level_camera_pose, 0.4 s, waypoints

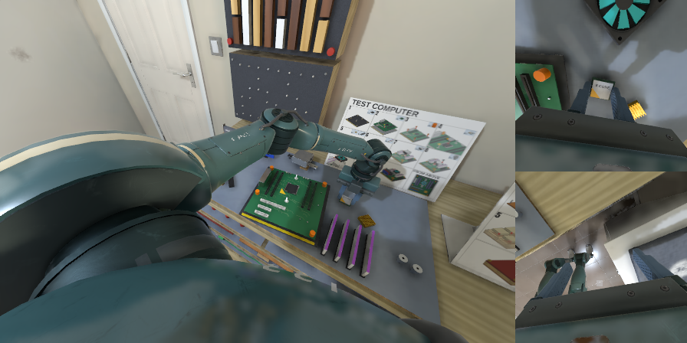R 504 327 -125, 0 100 0, 69 0 -72, 110. L 325 506 379, 0 100 0, 82 0 -58, 37. Base. Head 46 44. Camera 544, 0 70 71, 100 0 0
R626582219500600500569500428110 L581626345500600500582500442037 B500500500 E500500

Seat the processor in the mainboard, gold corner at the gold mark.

L581625345500600500582500442000 E499500
